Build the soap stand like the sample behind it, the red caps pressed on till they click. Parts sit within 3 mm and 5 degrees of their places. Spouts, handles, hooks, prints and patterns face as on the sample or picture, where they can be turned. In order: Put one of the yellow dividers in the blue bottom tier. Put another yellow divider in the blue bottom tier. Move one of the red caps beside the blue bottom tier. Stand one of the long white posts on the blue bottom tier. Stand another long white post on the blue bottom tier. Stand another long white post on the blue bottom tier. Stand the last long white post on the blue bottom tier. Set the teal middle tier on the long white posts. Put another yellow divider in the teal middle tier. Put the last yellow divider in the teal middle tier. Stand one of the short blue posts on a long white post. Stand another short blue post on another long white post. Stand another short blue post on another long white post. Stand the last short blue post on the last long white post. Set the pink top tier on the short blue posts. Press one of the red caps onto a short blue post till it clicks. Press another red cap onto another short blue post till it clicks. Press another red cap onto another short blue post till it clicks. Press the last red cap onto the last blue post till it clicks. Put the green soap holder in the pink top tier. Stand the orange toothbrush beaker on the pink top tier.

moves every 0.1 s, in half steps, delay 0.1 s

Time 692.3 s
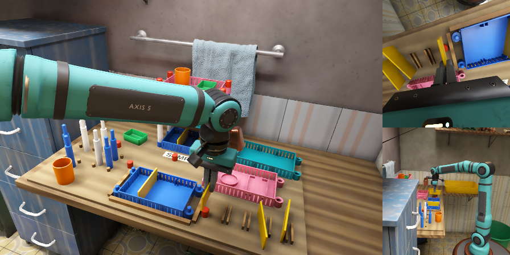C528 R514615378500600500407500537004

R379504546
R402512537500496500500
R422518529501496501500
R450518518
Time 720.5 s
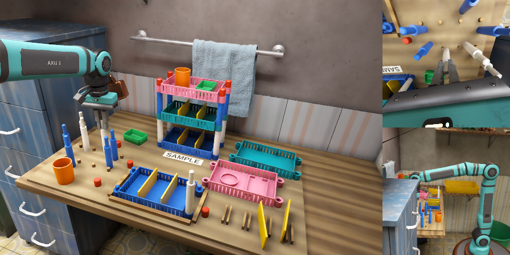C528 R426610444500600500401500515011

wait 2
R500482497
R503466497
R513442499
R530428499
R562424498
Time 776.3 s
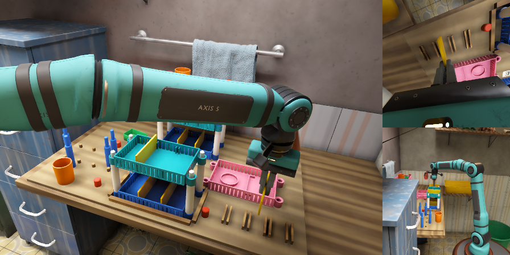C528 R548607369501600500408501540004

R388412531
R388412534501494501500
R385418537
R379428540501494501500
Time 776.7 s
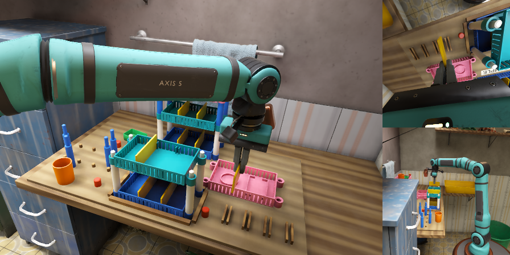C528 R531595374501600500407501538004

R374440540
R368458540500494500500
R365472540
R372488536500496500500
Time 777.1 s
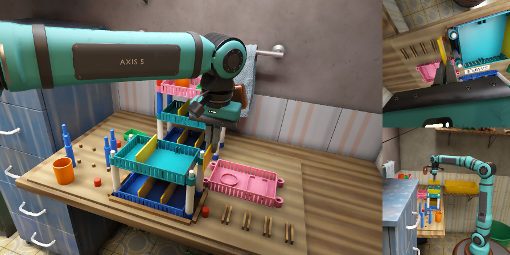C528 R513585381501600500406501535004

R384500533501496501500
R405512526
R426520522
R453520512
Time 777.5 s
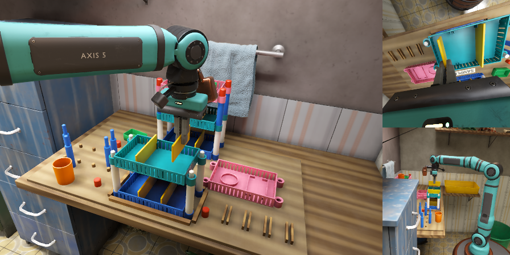C528 R495584386501600500406501533004

R474518505
hold
hold
hold
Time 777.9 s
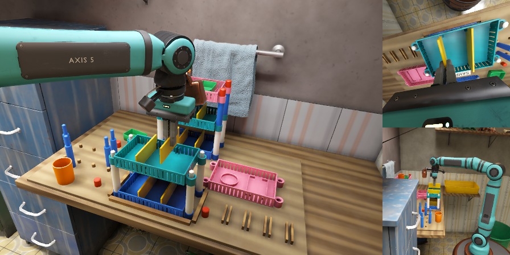C528 R489588388500600501406500533004

hold
R499500499
R499502499
R499506499
R499510499
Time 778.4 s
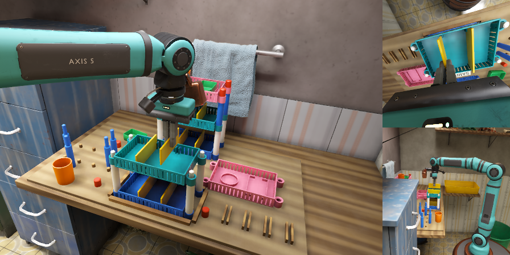C528 R489588388500600501406500533004

R499512499
R499512499
R499512499
R499512499
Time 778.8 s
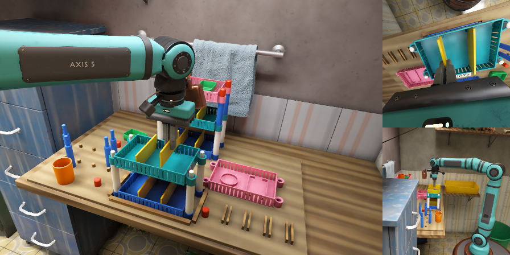C528 R489590388500600501406500533004

R499512499
R497512500
R497512500
R497512500
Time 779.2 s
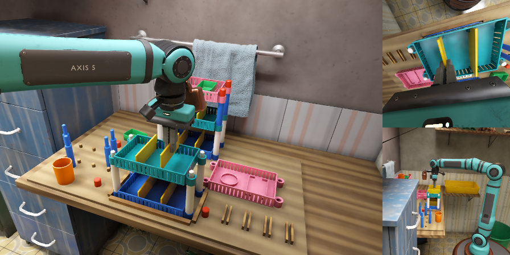C528 R489592388500600501406500533004

R499512499
R499512499
R499510499
R499510499
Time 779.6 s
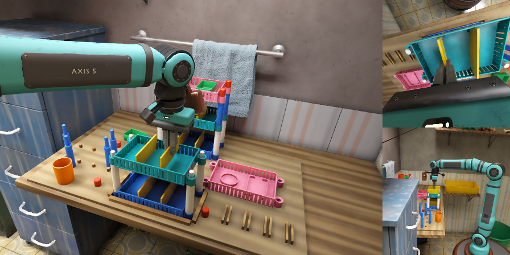C528 R489595388500600501406500533004

R499512499
R499512499
R499512499
hold
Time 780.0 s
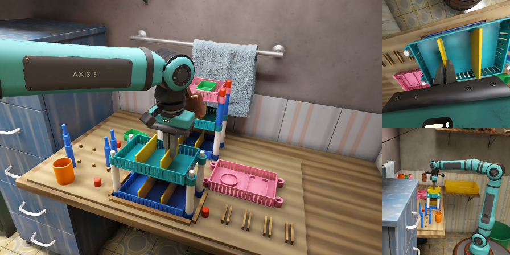C528 R489597388500600501406500533004

R497504500
hold
hold
R497500500500500500510
hold
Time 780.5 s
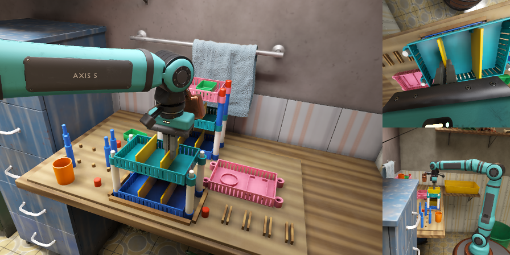C528 R489598388500600500405500533004

hold
R499498499
hold
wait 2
R499470499
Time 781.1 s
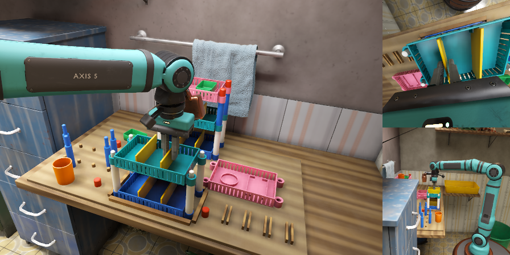C528 R489598388500600500406500533014

R493444501
R470424515
R442424532
R412440550
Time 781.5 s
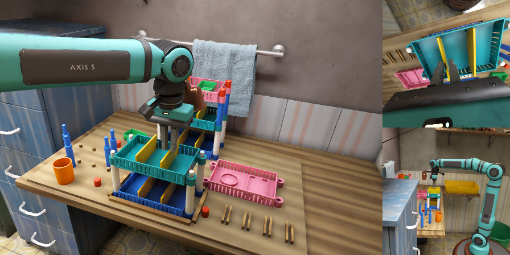C528 R488591389500600501405500533014

R390460563500500500518
R378482570
R372500572
R373516574
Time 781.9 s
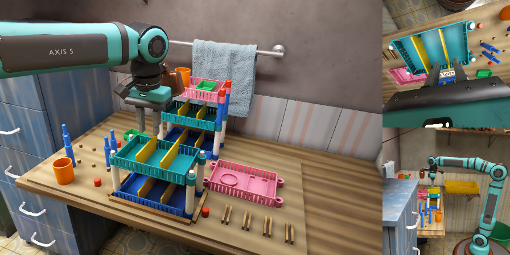C528 R472585398501600500406501533032

R375528575
R378542575
R380548575
R390550568
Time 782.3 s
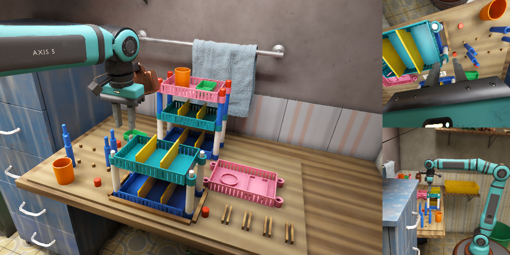C528 R453589410501600500405501533032

R403550561
R422548549
R442546538
R463538522
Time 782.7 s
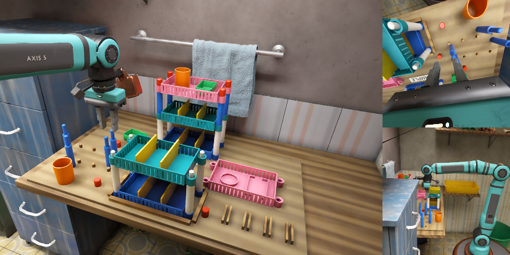C528 R439597419501600500406501533032

R480526511
R491514503
hold
hold
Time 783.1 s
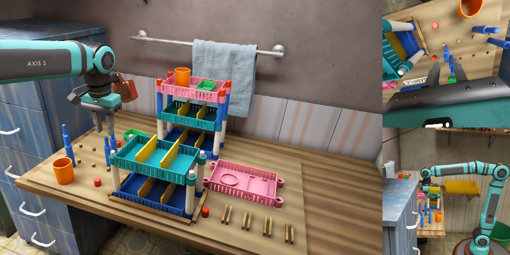C528 R435601421500600500406500533032

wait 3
R500500497
hold
hold
R501498499
hold
hold
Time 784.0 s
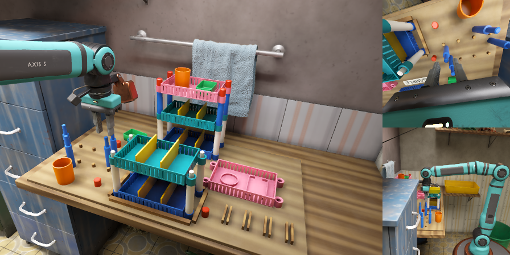C528 R435601421500600500406500533032

R499514499
R499530499
R499548499
R500558497
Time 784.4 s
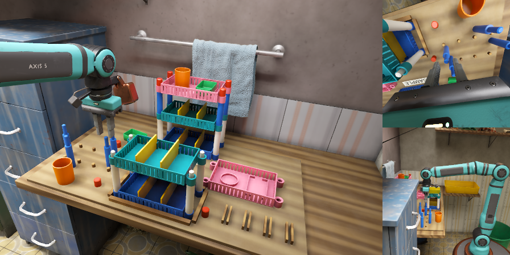C528 R435604421500600501406500533032

R500556497
R500546497
R499530499
hold
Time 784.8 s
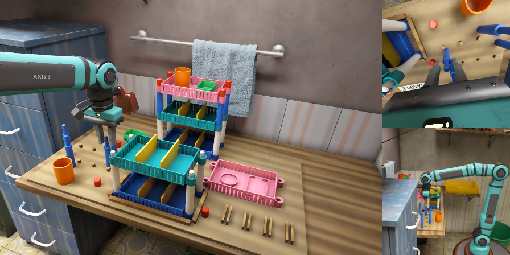C528 R435612421500600500406500533032

hold
R499500499500500500468
hold
hold
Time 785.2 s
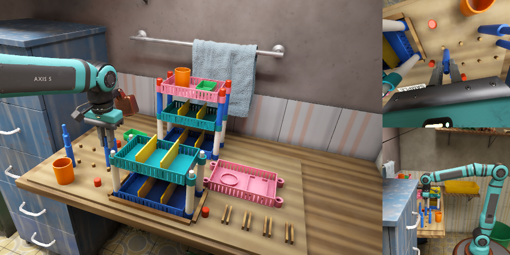C528 R435614421500600500406500533011

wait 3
R500482497
R500464497
R501438496
R503416494
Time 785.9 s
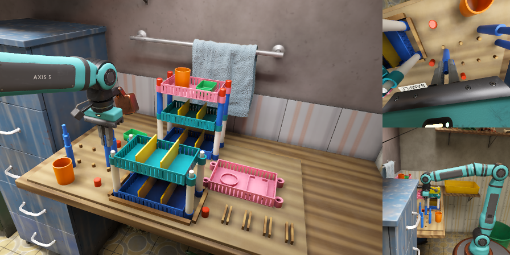C528 R435611421500600500406500533011

R509392489
R517374480
R531366466
R544366454
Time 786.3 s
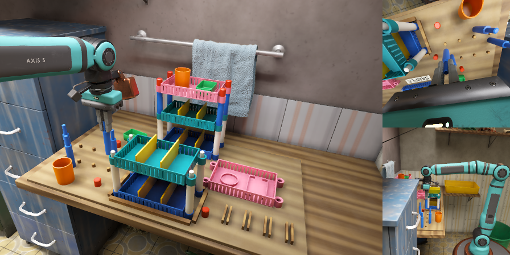C528 R437595420500600501405500533011

R559378440
R569390430
R581406420
R589418413
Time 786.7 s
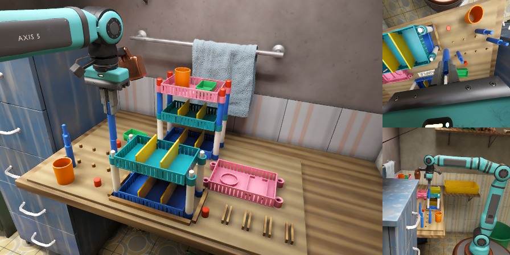C528 R446577411500600501406500533011

R597434408
R601446403
R606456402
R610464403
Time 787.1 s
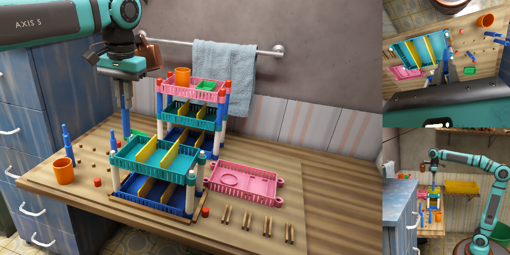C528 R460567397500600501406499533011

R617476411
R624490418
R631504425
R631514431
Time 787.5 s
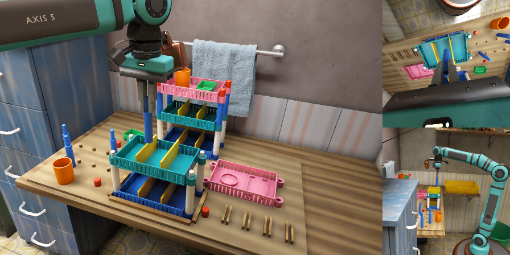C528 R478563384500600501406499533011

R622522433
R608524439
R588528447
R565528458
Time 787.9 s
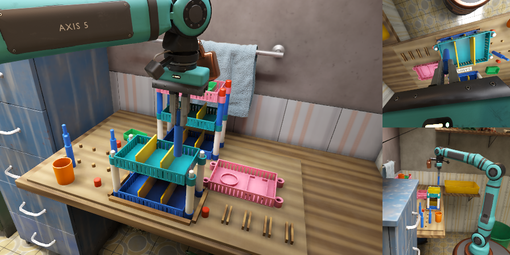C528 R497566374500600501406499533011

R541526474
R520520486
R506512494
hold
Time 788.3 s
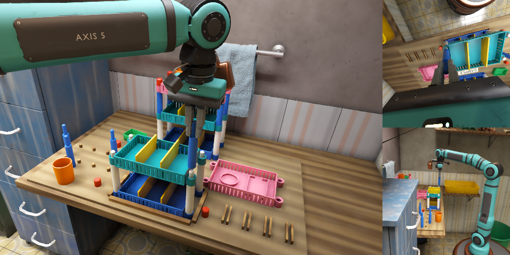C528 R504570370500600500406500533011

hold
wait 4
R496498501
hold
hold
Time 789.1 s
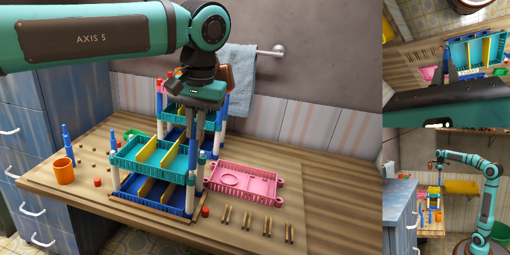C528 R504571370500600500406500533011

R496504499
R496510499
R496518499
R497522500
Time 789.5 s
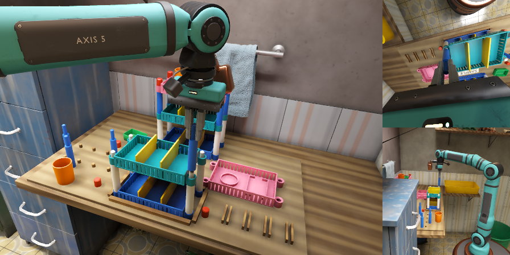C528 R504572370500600500406500533011

R497524500
R497526500
R497526500
R497526500
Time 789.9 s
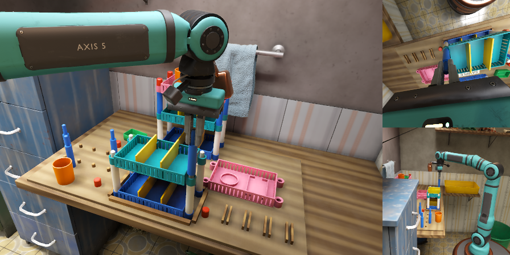C528 R503575370500600500406500533011

R497526500
R497524500
hold
hold
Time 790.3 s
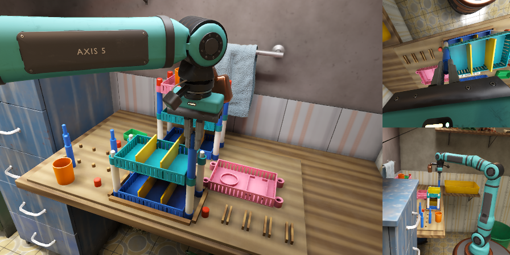C528 R503578371500600500406500533011

hold
R499508499
R499502499500500500510
hold
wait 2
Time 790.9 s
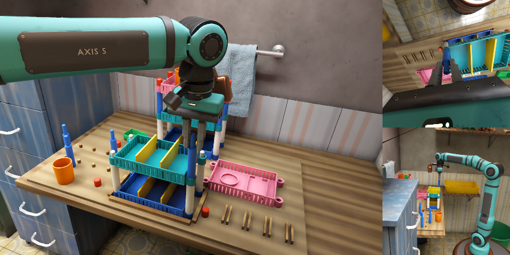C528 R504578371500600500406500533021

R496498499
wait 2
R497486500
R497470500
R499444499
R493426501
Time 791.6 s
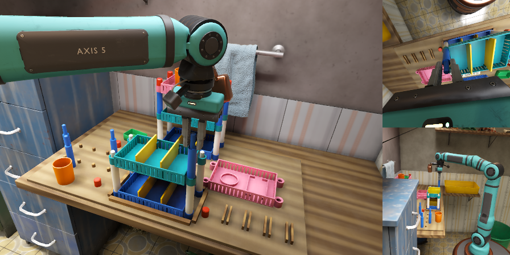C528 R503577371500600500406500533021

R474422520
R450434543
R424462569
R407490585500500500511
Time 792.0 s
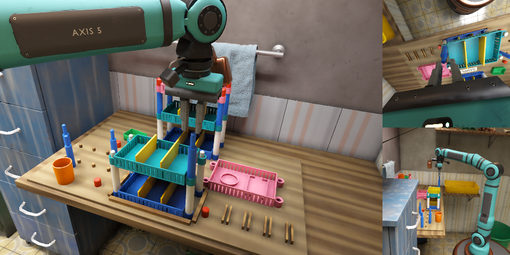C528 R501566373500600500406500533021

R399516594
R397532595
R399542597
R400550595
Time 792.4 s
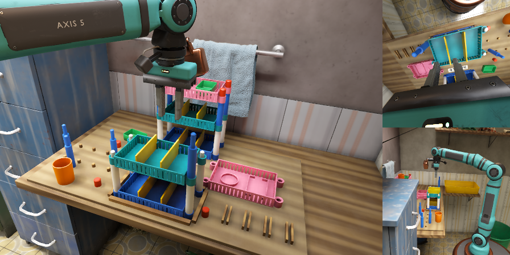C528 R487566386501600500406501533032

R402554594
R403558592
R403562592
R404564591
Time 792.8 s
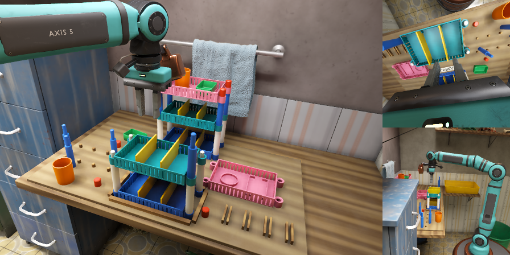C528 R472574401501600500405501533032

R403564590
R402564588
R400564587
R400562587
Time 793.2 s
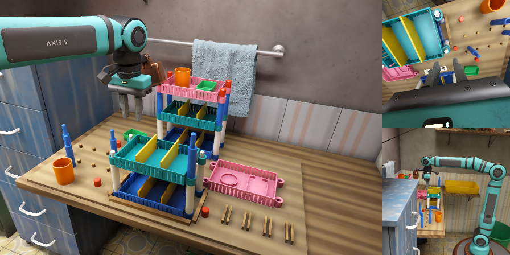C528 R458584415501600500405501533032

R406560578
R416556571
R432550556
R447546543
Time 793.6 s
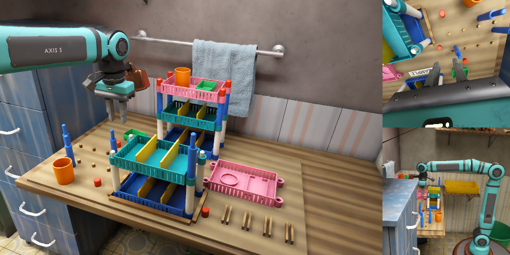C528 R443594427501600500405501533032

R467534527
R481524513
R493514504
hold
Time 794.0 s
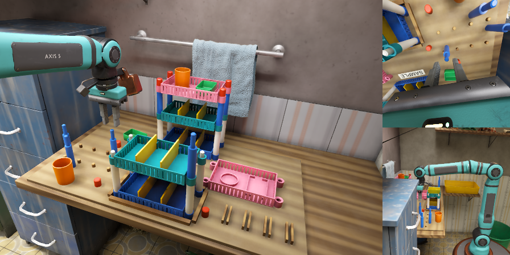C528 R437600433501600500406501533032

hold
hold
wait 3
R501498496
hold
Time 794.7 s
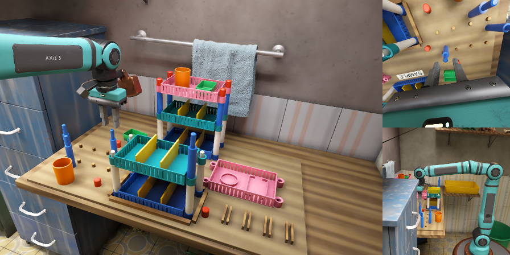C528 R436601433500600500406500533032

hold
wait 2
R501512499
R501530499
R501550499
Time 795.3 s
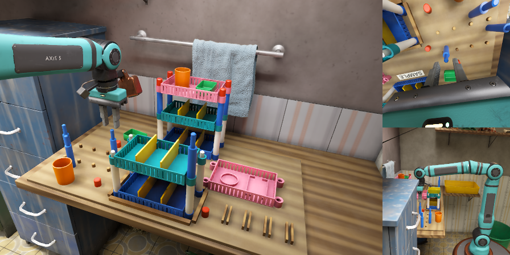C528 R437601433500600500406500533032

R500560497
R499556499
R499546499
R499528499
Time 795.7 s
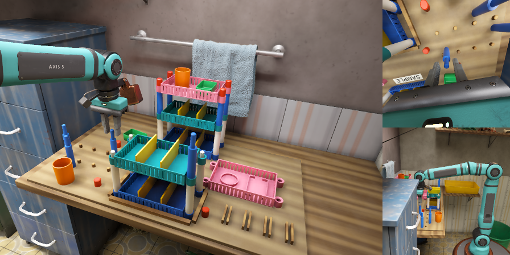C528 R437610433500600500406500533032

hold
hold
R500498497500500500468
hold
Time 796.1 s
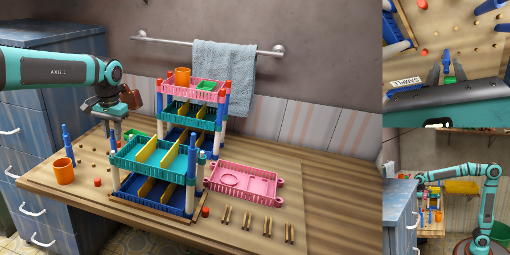C528 R437613433500600500406500533032

hold
hold
R499498499
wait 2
R499482499
R503466497
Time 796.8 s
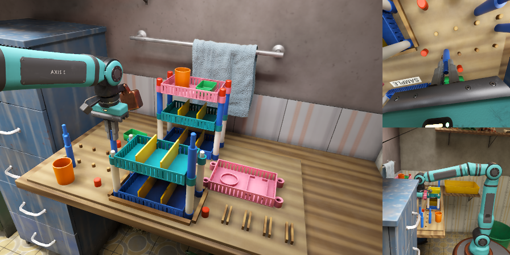C528 R437613433500600500406500533011

R511442492
R528428483
R554416472
R581410463
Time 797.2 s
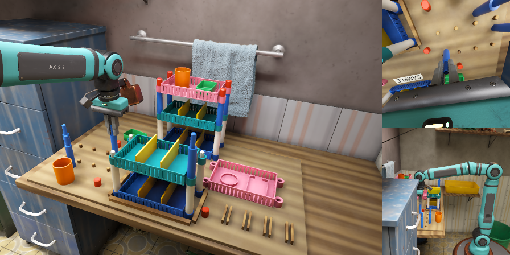C528 R438607432500600500405500533011

R598406457
R606404457
R609402457
R609404457
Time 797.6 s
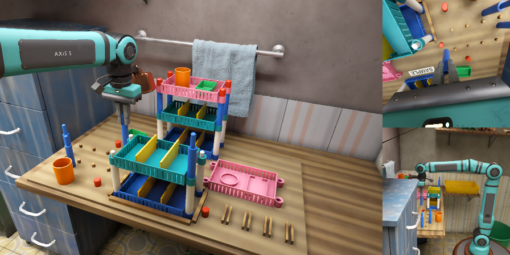C528 R451593427500600501406500533011

R611406456
R612408454
R614414450
R617420445
